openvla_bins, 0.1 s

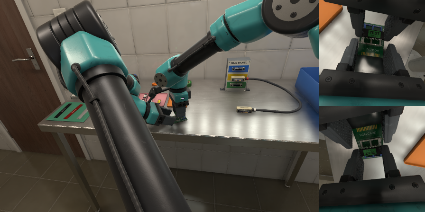R 81 21 760, 10 84 53, -23 -50 83, 36. L 42 46 763, 89 24 39, 23 51 -83, 49. Camera 473, -10 -84 -53

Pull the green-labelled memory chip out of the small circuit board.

130 124 126 128 128 128 0 128 127 127 127 126 131 107
